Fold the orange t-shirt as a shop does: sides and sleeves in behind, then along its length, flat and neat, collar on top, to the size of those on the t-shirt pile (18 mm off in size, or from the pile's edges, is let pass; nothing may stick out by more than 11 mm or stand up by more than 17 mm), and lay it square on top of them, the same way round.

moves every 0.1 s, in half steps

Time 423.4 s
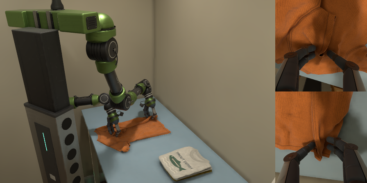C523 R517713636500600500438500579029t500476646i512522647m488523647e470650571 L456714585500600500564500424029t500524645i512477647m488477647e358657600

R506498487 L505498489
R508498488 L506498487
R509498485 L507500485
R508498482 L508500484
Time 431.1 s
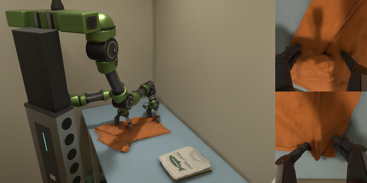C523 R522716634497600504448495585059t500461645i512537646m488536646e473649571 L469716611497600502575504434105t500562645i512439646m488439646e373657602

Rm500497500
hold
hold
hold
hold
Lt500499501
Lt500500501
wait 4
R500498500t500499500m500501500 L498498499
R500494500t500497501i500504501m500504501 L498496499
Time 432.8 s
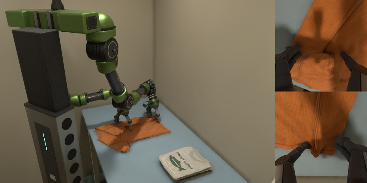C523 R522713634497600504448495585073t500454645i512544647m488544646e473649571 L469713610497600503575504434105t500561645i512439646m488439646e373657602

R498474499 L498472499
R498474499 L496474498t500498500i500502500m500502500
R500474500500498500500 L493474497t500499500m500501500
R504476502498496499500t500501500i500499500m500499500 L487474494500502500500t500496500i500505500m500504500
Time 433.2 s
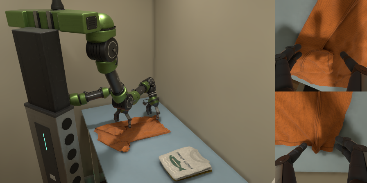C523 R522709634497600504447495585075t500453645i512545646m488545646e473649571 L468709610497600503575504434103t500560645i512440646m488440646e373657602

R507476503499492497500t500505500i500496500m500496500 L479474493500504500500t500493501i500505501m500506501
R511476505499488497500t500503500i500497500m500497500 L472474489499506497500t500496500i500504500m500504500
R512476508499484497500t500506500i500495500m500495500 L462474487499508497500t500495500i500506500m500506500
R515476509498480499500t500502500i500497500m500497500 L453474483498510499500t500492500i500509500m500509500
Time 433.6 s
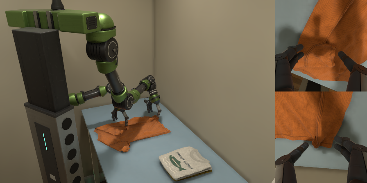C523 R524705635498600503441497581066t500458645i512541646m488541646e473649572 L464704609498600502572503431090t500554645i512447646m488447646e369657601

R519476511496476498500t500505500i500496500m500496500 L446474479498512499500t500495500i500505500m500505500
R521478512497474497500t500502500m500498500 L440476477498512499500t500492500i500508500m500508500
R521480512497474497500t500504500i500497500m500497500 L440478477498512499500t500495500i500505500
R519484511497476497500t500501500i500499500m500499500 L446480479498512499500t500492500i500509500m500505500
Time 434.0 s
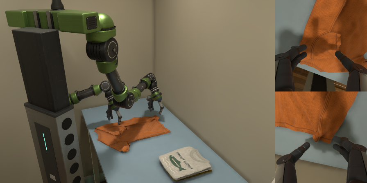C523 R528702637499600501430499571060t500462645i512538646m488538646e474648573 L454700605499600501567501426074t500546646i512455647m488455646e360657599

R515486509499482497500 L457486484498508499500t500495500i500505500m500505500
R510490507499488497500t500499500 L470490488498506499500t500495500i500505500m500505500
L484494492t500496500i500504500m500505500
R502496501500496500500 Lt500496500m500503500
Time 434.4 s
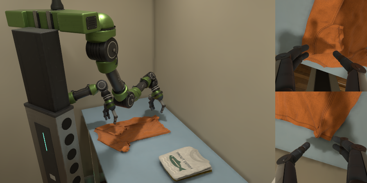C523 R530700638500600500425500566060t500461645i512538646m488538646e475647574 L449699603500600500565500424063t500540646i512461647m488460646e355657598

R500498500500498500500 Lt500489498i500509499m500508499
L498500499t500497500i500502500m500502500
Lt500502500i500499500
hold
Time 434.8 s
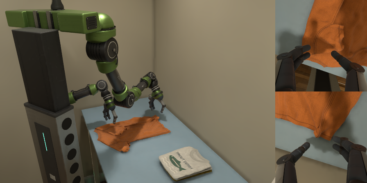C523 R530700639500600500425500566060t500461645i512538646m488538646e475647574 L449699603500600500564500424056t500537645i512463646m488463646e355657598

hold
R499500497 B498497500
Lm500499500 B492489500
B484478500
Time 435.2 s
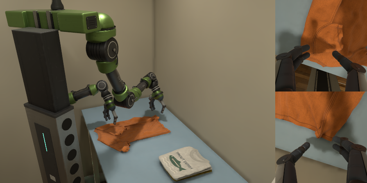C523 R530701636500600499425501566060t500461645i512538646m488538646e476647572 L450699601500600500565500424059t500539645i512462646m488463646e356657596

B476466499
B470457499
B466451499
B465449499
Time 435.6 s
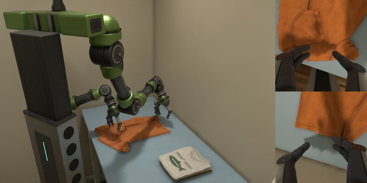C523 R539700613500600500425500566060t500461645i512538646m488538646e483648553 L459699578500600501564501423060t500539645i512462646m488462646e363657577

B465450499
B468454499
B472461499
B479470499
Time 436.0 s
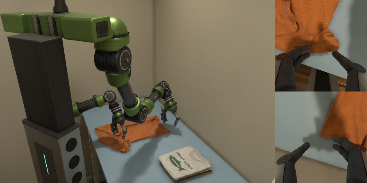C523 R547700594500600500425500566060t500461645i512538646m488538646e492647530 L466699559499600501564501423060t500539645i512462646m488462646e372657554

B487481500
hold
hold
Ri500499500m500499500 Lt500499500i500501500m500501500 B500500500
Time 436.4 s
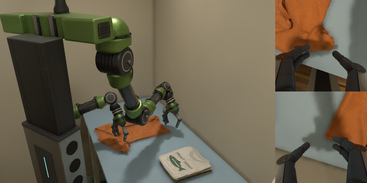C523 R549701589500600500425500566060t500461645i512538646m488538646e494647525 L468699554500600500564500423060t500539645i512462646m488462646e374657549

L499502497t500497500i500502500m500502500
R499498493m500500501 L505502485500502500500t500492500i500506500m500506500
R495498491t500505500i500497500m500497500 L510508474500506500500t500495500i500505500m500505500
R492498498t500503500i500497500 L513514471500508500500t500495500i500505500m500505500
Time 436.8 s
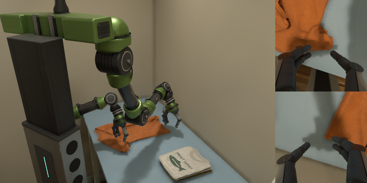C523 R548700588500600500425500566057t500463645i512537647m488537647e494647524 L469700552500600500563500422049t500533645i512467646m488467646e374657549

R489498504t500506499i500496499m500495499 L513522473500508500500t500495500i500505500m500505500
R489498504t500513498i500489499m500489499 L513524473498508499500i500505500m500505500
R488498503t500502500i500498500m500499500 L509526476498508499500t500495500i500505500m500505500
R488498501t500508499i500493500m500494500 L509526476t500495500i500505500m500505500
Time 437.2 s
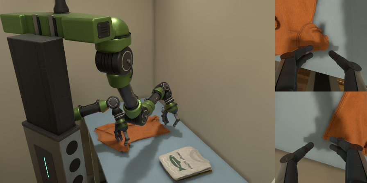C523 R547700589500600500425500566042t500471645i512530646m488530646e493648524 L471704547499600499559500419039t500528645i512472646m488472646e376657549

R489498499500502500500t500497501i500500501m500500501 L507528481501504498500i500505500m500505500
R489498499t500500501i500498501m500498501 L506530487t500494499i500504499m500504499
R488498501t500501500i500498500m500498500 L502534492t500487496i500510498m500510498
R488498503t500501501m500497500 L500534496t500497500i500502500m500502500
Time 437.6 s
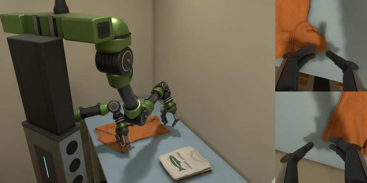C523 R545700589500600500426500567039t500472645i512528647m488528647e492648524 L472710545500600500558500418022t500518643i512479645m488479645e376657549

R488498501t500504499i500497499m500496499 L499536497t500494498i500506499m500506499
R488498501t500501500i500499500m500498500 L499534497t500507502i500497501m500497501
Rt500503500i500497500m500497500 L499528497m500497501
R494498499t500499500i500500501m500500501 L499520497
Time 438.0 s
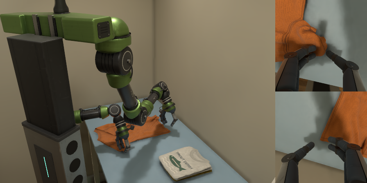C523 R544700590500600500425500567034t500474645i512526646m488525646e492648524 L472715545500600500558500418027t500523645i512478646m488478646e376657550

hold
Rt500499500m500501500
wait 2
L497500501t500499500i500501500m500501500
L497502503t500493498i500505499m500505499
Lt500499500i500500501m500501500
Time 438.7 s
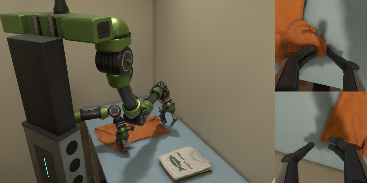C523 R543700590500600500425500567036t500473645i512526647m488526647e492648524 L472716545500600500558500418027t500523645i512479646m488479646e376657550

L496500505t500491497i500506498m500507498
L494500504t500483493i500514495m500514495
Lt500475488i500520492m500521492
L495502502t500480490i500517493
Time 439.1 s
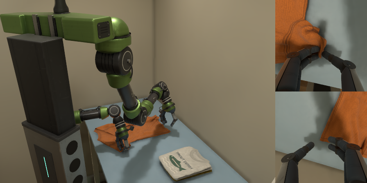C523 R543700590500600500425500567036t500473645i512526647m488526647e492648524 L471716546500600500558500418000t500506639i512490642m488491642e376657549

L497500503t500487495i500513496m500512496
L496502505
L496502505t500488495m500512496
L496504505t500487494i500514495m500514495
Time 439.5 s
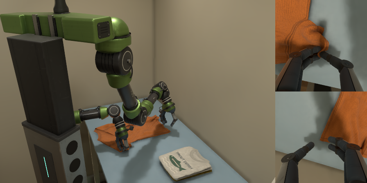C523 R543700590500600500425500567036t500473645i512526647m488526647e492648524 L471717547500600500558500418000t500505639i512492643m488492643e375657549

L495504502t500486493i500514494m500514494
Li500515494m500514494
Lt500485492m500514493
L497502501i500515493
Lt500484492m500515493
hold
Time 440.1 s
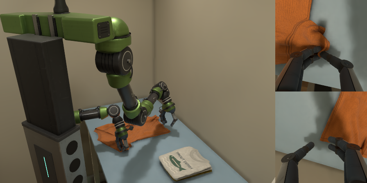C523 R543700590500600500425500567036t500473645i512526647m488526647e492648524 L471717547500600500558500418000t500505640i512492644m488493644e375657549

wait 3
L497496501
L497494503499500502500
L494488508
L492480512i500516493
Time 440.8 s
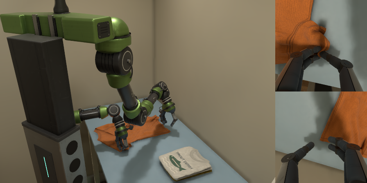C523 R544700590500600500425500567036t500473645i512526647m488526647e492648524 L470716548500600500558500418000t500505640i512492644m488493644e375657549

L490472517t500484491
L489466524
L487460529500498500500i500516492m500516493
L485452533
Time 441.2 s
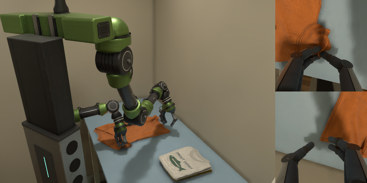C523 R543700590500600500425500567036t500473645i512526647m488526647e492648524 L469711552500600499558500418000t500505640i512492645m488493644e374657548

L483450536500496500500
L482448538t500483491m500516492
L482448540
L482448540502498501500
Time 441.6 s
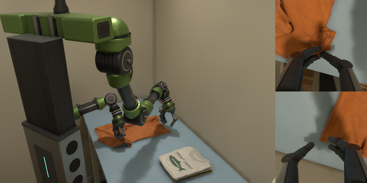C523 R543700590500600500425500567036t500473645i512526647m488526647e492648524 L466702558500600499559499419000t500505641i512492645m488493644e374657548

L482448538
L482450538502496501500
L482450538
L482452540
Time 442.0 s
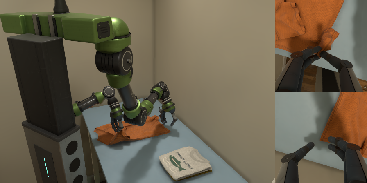C523 R543700590500600500425500567036t500473645i512526647m488526647e492648524 L463694565500600500561500421000t500505641i512492645m488493644e375657547

L482454538500498500500
L482458538
L482466538500498500500
L482474540
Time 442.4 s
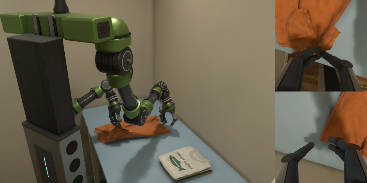C523 R543700590500600500425500567036t500473645i512526647m488526647e492648524 L461686572500600499561499421000t500505641i512492645m488493644e377657547

L482490540502496501500
L482502538
L482516538
L481526537500498500500
